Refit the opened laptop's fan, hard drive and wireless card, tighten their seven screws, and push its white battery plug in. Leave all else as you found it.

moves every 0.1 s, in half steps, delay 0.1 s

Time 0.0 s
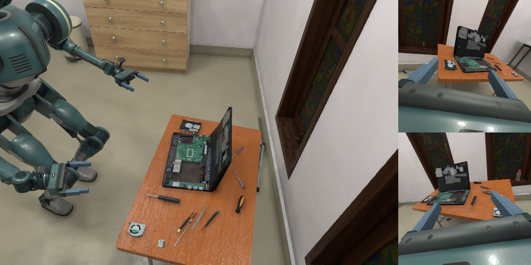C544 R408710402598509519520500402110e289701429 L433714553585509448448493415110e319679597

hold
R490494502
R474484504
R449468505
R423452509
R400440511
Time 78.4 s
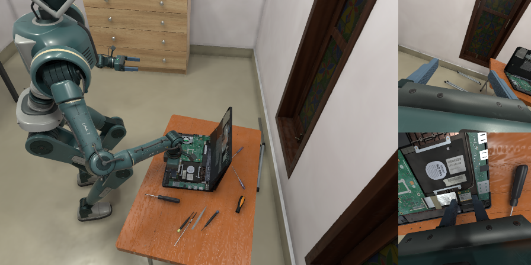C544 R482753441501600500492500400033e422685397 L422716606599509507508493401110e304680576

R504466491500508500500
R512458479501520498489
R522462457499542497500e496492485
R530474435499564497500e491496487
R534486412500582496500e487498485
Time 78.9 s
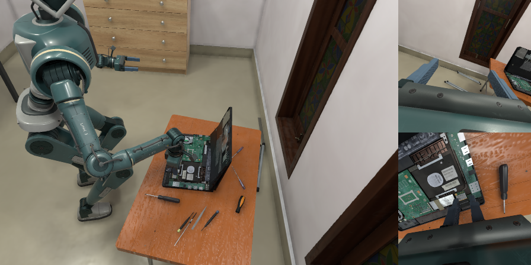C544 R487745433502600499464500407022e422682394 L422716606599509507508493401110e304681576

R533496399500592496500
R528502392500598496500
R520504388500600496500
R510504388502600496500
R501506388503600499500e482504496
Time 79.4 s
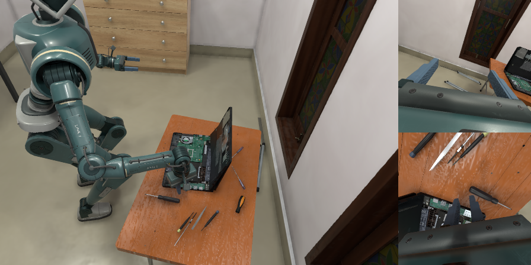C544 R493745405503600498405503469022e418681390 L422716606599509507508493401110e304681576

R491508390503600499500
R481512392503598499500
R476512399502592501500
R475512411504584502500
R476510432504566502500
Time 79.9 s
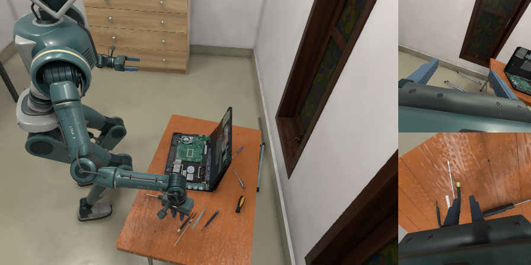C544 R488748377501600499415501552022e414682389 L422716606599509507508493401110e304681576

R481508454502546501500
R490504478499524502500
hold
hold
hold
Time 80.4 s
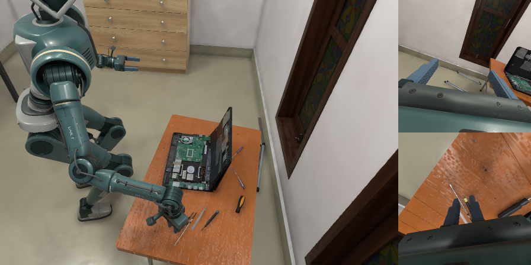C544 R485749371500600500428500569022e413682389 L422716606599509507508493401110e304681576

B500501508
B501501525
B501502542
B502502551
B502502549
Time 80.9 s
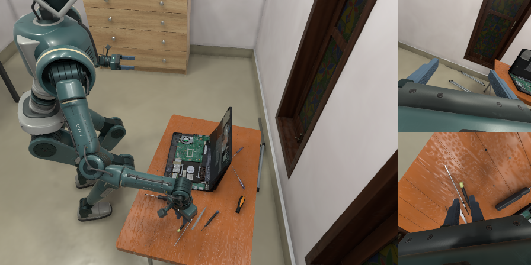C544 R497749385500600500421500561022e424682395 L410716612598509517518493402110e296681570

R501500498 B501502538
B500501519
hold
R500500500
hold
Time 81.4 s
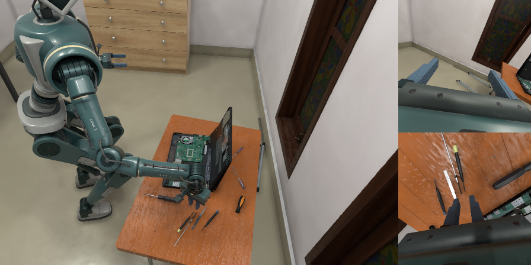C544 R505749395500600500417500556022e431682400 L402716616597509524525493403110e290681566

hold
hold
R500512504500500500488
R502524510
R502540519500502500500
R503550521
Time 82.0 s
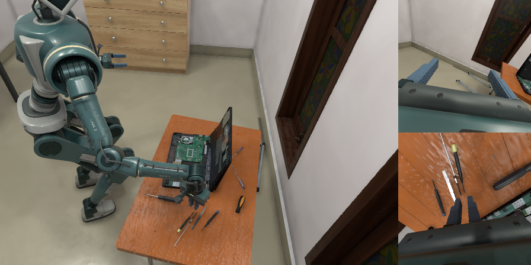C544 R505752397500600500417500556009e432683403 L402716616597509524525493403110e291681566

R501550518500502500500
R502540510
R502526505
R500516500
R500510500
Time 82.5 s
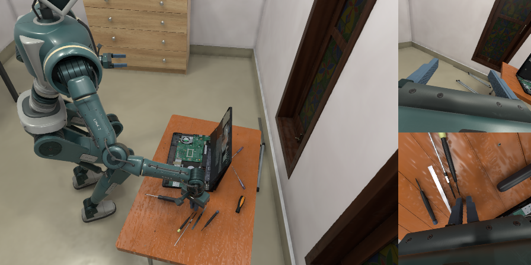C544 R505762400500600500418500557009e434685407 L402716616597509524525493403110e291681566

R500506500
hold
hold
R500502500
hold
R500504500
hold
hold
R500506500
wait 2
R501502498
R501500498
R502498496
R504498495
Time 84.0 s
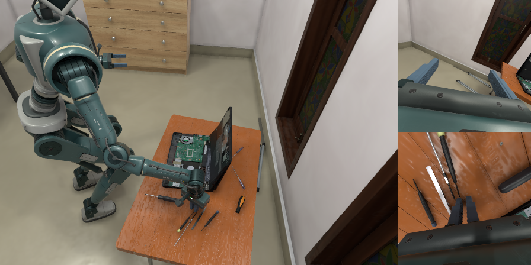C544 R505763400500600500418500557009e434685407 L402716616597509524525493403110e291681566

R505498494
R505500494
R503500493
R502500492
R498500490
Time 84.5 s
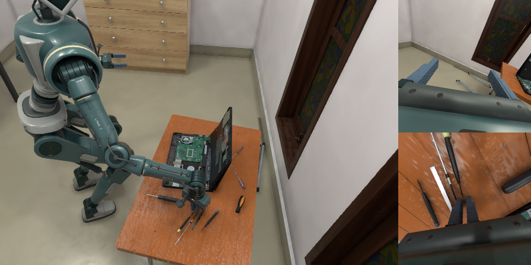C544 R506763398500600500417500556009e436685407 L402716616597509524525493403110e291681566

R494500489
R491500487
R490500489
R490500489
R492500490
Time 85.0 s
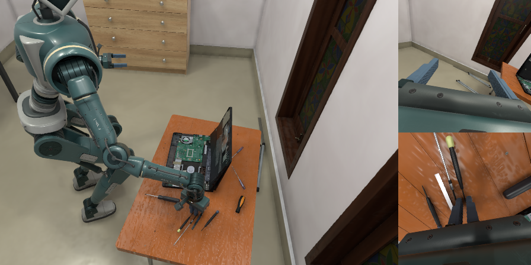C544 R504763395500600500418500557009e434684406 L402716616597509524525493403110e291681566

R492500490
R493500492
R495500496
hold
R498500499
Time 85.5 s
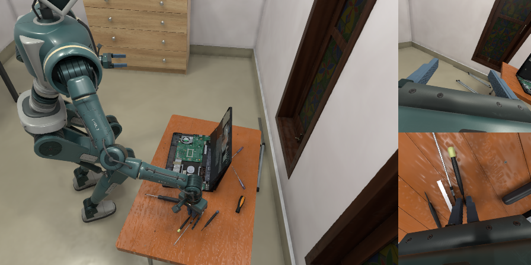C544 R503763393500600500418500557009e432684404 L402716616597509524525493403110e291681566

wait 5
R501500498
hold
hold
hold
R498500499500500500491
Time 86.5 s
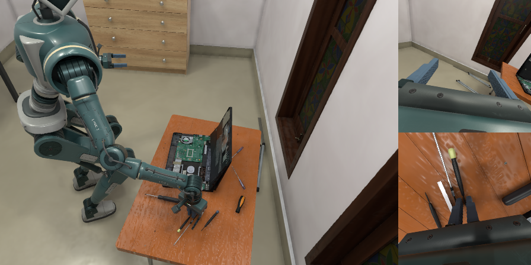C544 R503763393500600500418500557009e432684404 L402716616597509524525493403110e291681566

hold
R500500500
hold
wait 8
R500494500
R500486500
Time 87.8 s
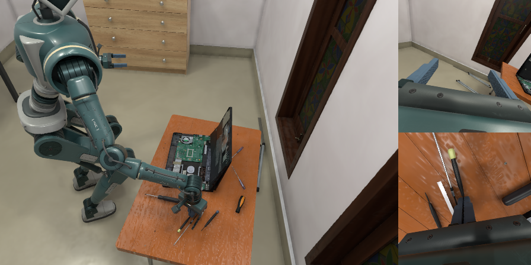C544 R503763393500600500418500557001e432684404 L402716616597509524525493403110e291681566

R500470500
R501454503499498497500
R508442510493492490500
R518438524485486480500
R530442545472476461500
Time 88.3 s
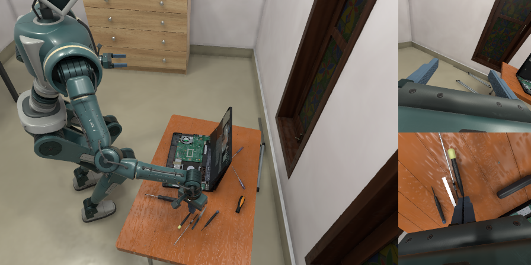C544 R504752394505600496416506554001e426683399 L402716616597509524525493403110e291681566

R543448566462466443500
R550452589457456430500e435526503
R552446607456448423500e438532516
R545440622462440425500e442532522
R537434631465436427500e448530527
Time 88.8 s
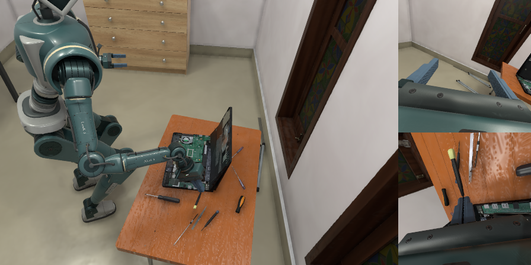C544 R515738415562575477425566510001e411689400 L402716616597509524525493403110e291681566

R524434634470436431500
R514434643473434435500 L502500501498498499460
R500436643474432442500 L513496501489492499460
R488440646475430444500 L530492501478484499460
R473446646476430447500 L556488497460472501460
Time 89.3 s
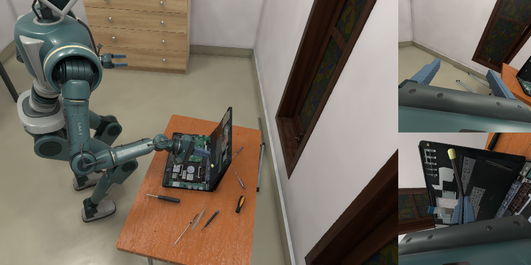C544 R519720452596524514483590461001e400696410 L403715616596510528529488405093e292682565

R463454644476430452500 L577486489441464504460
R451460640475428453500 L594482473425470510460
R442462641473426453500e512518545 L605480453416482515461e572532577
R433470637472426454500 L602480430419502522500e583516611
R426476633469424457500 L595476412426520528500e596496627
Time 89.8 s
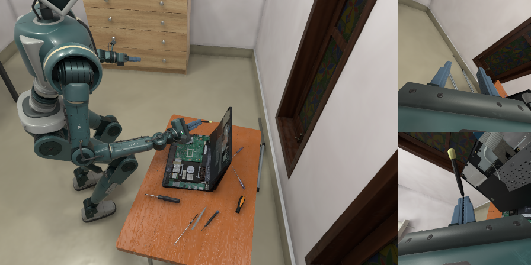C544 R507708490572495570550573453001e399703424 L427711608586537534550442436048e308691577

R414484630465420457500 L585468400433536531500e604474638
R408494623461420456500 L574458395443550533500e615464623
R405506612456420456500 L559450391453564536500e624462599
R402512603450420455500 L546442389462572535500e639468570
R406520589443422456500 L532442396474576532500e643474543
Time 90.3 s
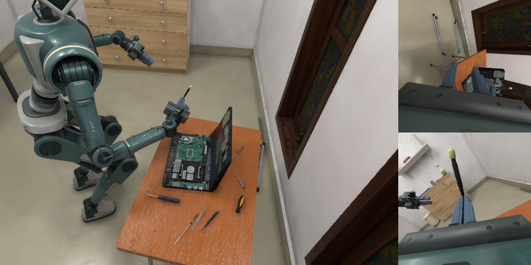C544 R483706522508510599594532489001e424697419 L447700581571565473548427451032e340684605

R416528574439426455500 L521448406483574527500e639478518
R431530559439432456500 L514466425491558520500
R446528546442444458500 L512488444494538513500
R464520530457460469500 L509504467498520505500
R478512519472474480500 L507510484
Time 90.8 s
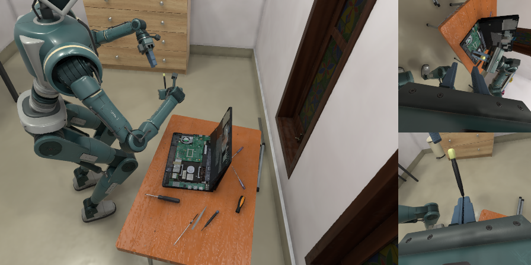C544 R463713539468562572592502539001e450687433 L451691560534571438534429438032e364681605

R490506508485486489500 L503508493500500500500
R497500503495496496500
hold
hold
R502500501
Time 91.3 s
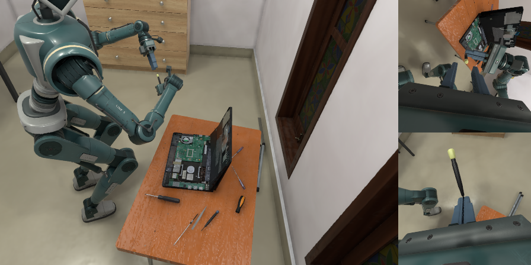C544 R461714541467571562588500547001e452686436 L452692559533571438533429438032e365681605

hold
L503504497496492509500
L509510491488476521500
L514518480481458537500
L519528469471440553500
L520534465469434558494
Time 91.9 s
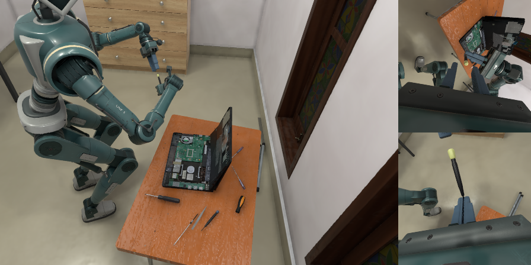C544 R462714541467571563588500547001e452686436 L454695556533571438558433454032e367683602

L518536466470436557500
L517534468471440553500
L516534470472442551500
L516534470475444550500
L516534470476444548500
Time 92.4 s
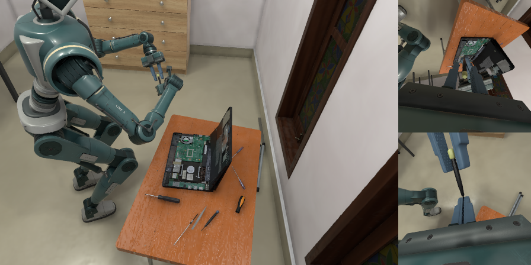C544 R462714541467571563588500547001e452686436 L458704547532571437594469513026e371689593

L512530473478452543500
L509522480483464532500
L505512489489478519500
hold
hold
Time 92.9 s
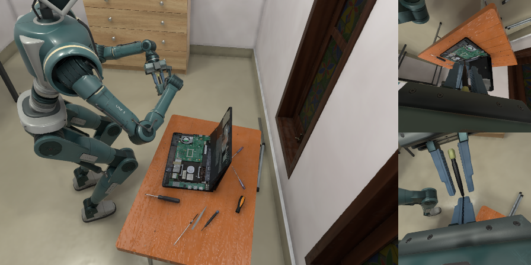C544 R462714541467571563588500547001e452686436 L461710542532571437589501546026e372692588

hold
L500500500500500500488
hold
hold
L500500500500500500486
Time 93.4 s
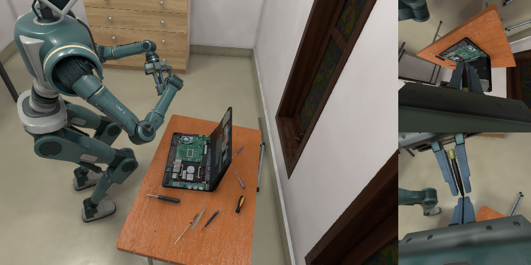C544 R462714541467571563588500547001e452686436 L461710542532571437589501546014e372692588

hold
R500500500
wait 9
R500500500500500500517
hold
hold
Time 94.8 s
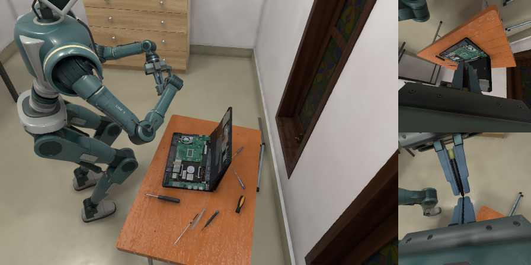C544 R461714541467571563588500547011e452686436 L461710542532571437589501546009e372692588

hold
hold
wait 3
R502496496
R504488491
R510478483
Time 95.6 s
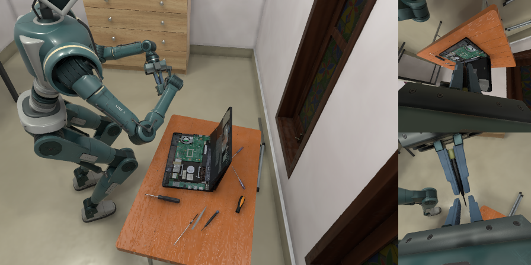C544 R462713540467571563588500547018e453685435 L461710542532571437589501546009e372692588

R514468474e504492482
R515468472
R511474476
R507484485
R503492493
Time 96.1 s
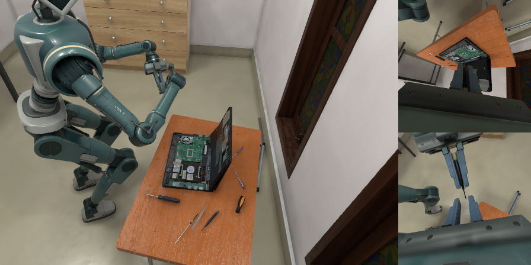C544 R465706534467571563588500547018e454683431 L461710542532571437589501546009e372692588

hold
hold
hold
L507496508498488495500
L513490519493472486500
L521482536487450474500e432532480
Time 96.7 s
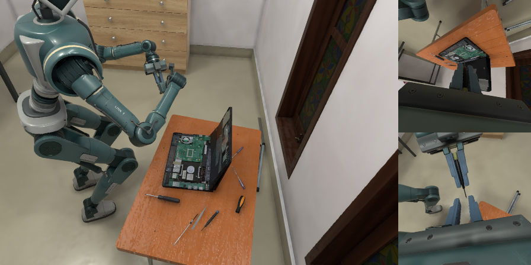C544 R465706534467571563588500547018e454683431 L462709543537569438586500551009e369693588

L527472552484434464500e413544460
L526462569479422451500
R499502502497500501496 L520450582475418440500
R491512505491504505500 L504438592475422429500
R480526511485508509500 L488432593478428424500
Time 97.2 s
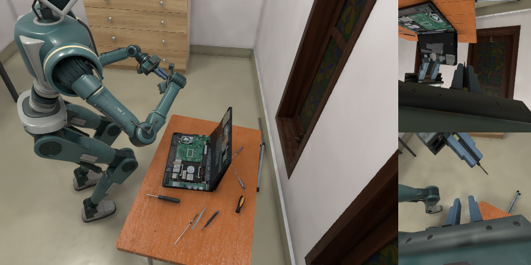C544 R465706534467571562589501547014e454683432 L468700560589533470536489593009e344704571

R471538515477514512500 L473438578482448428500
R466544517472516513500 L465446561488464435500
R463546518469518514500 L462454555492472441500
R460554519465522515500 L453452551496478437500e481470575
R451564521457526511500 L436444543500488428500e493480549
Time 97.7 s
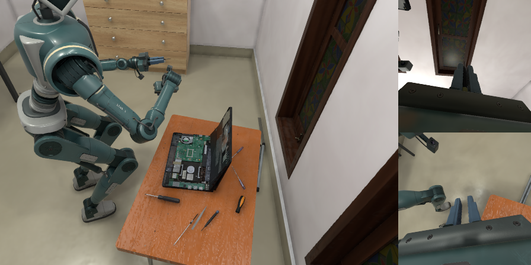C544 R457717538465580549593521531014e453686441 L460686578596474508491495599009e332700578

R445572523453530507500 L424438531505498421500e502494514
R440582525448536498500 L404440522510512415500e512504499
R436590525445544490500 L389444511519526410500e525502503
R438590524448548479500 L384460500528538416500e534494527
R448582522454548470500 L387472492531544426500
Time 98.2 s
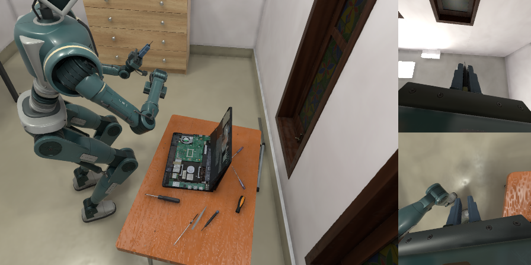C544 R441738545477596518596525488014e446691461 L436671585554416496496492600009e335699583

R461562517468538470500 L408484493528538444500
R474540513480526476500 L438492496521528463500
R489520506491514485500 L469496497511516481500
R497508503496506494500 L489498499
hold
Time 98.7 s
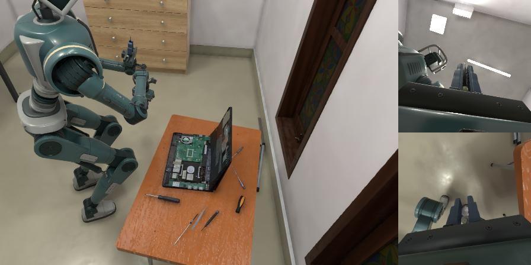C544 R434750548500600500592500461014e439692473 L419669583516406470515472595009e340696589

hold
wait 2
B500500498
B501499491
B502499479
R500500500 B503498466
